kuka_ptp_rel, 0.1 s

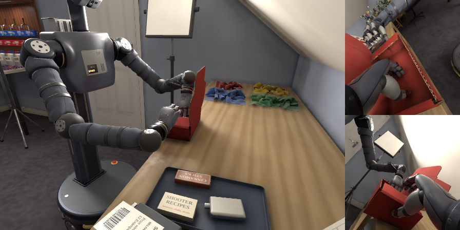R joints 43 12 -27 56 118 -87 -87, 551 -8 844, -15 80 -57, -11 56 82, 67, tips 15 0 125, 20 81 126, 4 83 125, -12 80 122, -27 81 109. L joints 33 30 -26 97 68 -86 -42, 516 147 778, 1 0 -100, -25 97 0, 47, tips 15 -16 124, 21 -78 126, 4 -78 125, -13 -78 122, -28 -80 109. Torso joints 597. Base. Camera 935 -636 1177, -47 79 -39, 86 51 0

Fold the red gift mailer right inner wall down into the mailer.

R: GRIP(49.8)
R: SET_index({index_x 0.0, index_y -2.0, index_z -1.0})
R: SET_middle({middle_x 0.0, middle_y -1.0, middle_z 0.0})
R: SET_ring({ring_x 0.0, ring_y -1.0, ring_z 0.0})
L: GRIP(46.9)
